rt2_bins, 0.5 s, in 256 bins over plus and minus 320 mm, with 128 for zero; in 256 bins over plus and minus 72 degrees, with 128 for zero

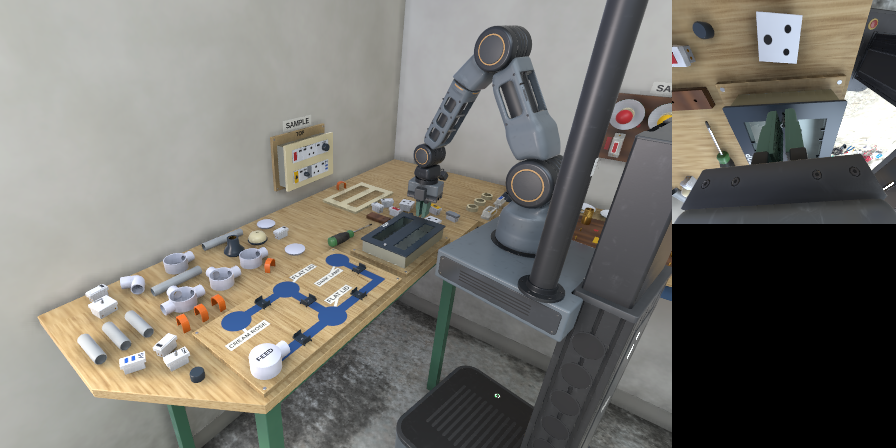R 387 -13 86, 1 0 -100, -96 -28 -1, 8. Base. Camera -288 922 626, 68 -57 -46, -65 -76 0

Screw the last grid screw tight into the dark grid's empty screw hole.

0 128 128 124 128 128 128 254 128 128 128
